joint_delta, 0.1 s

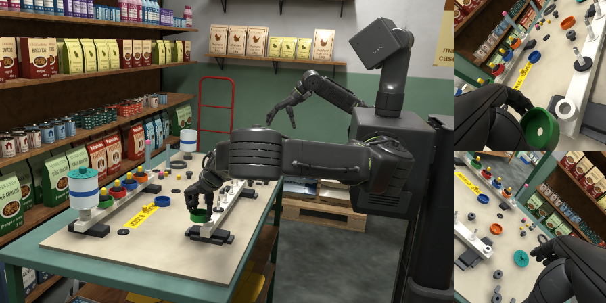R joints -64 72 93 123 89 -81 16, 364 -450 284, 0 0 -100, 100 0 0, 81, tips 13 -10 103, 18 89 104, 3 90 105, -11 90 102, -24 88 86. L joints 104 40 -117 113 61 -43 55, 513 80 119, 0 1 -100, -83 55 0, 52, tips 13 -7 104, 20 -71 105, 5 -71 105, -9 -34 49, -18 -33 44. Torso joints 752. Base. Camera 207 1061 598, 23 -93 -28, -97 -25 5

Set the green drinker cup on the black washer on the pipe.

R498496495503498506499500 L501401540482498448581486t500487499i499507500m500507499r500499498l500499499 T503
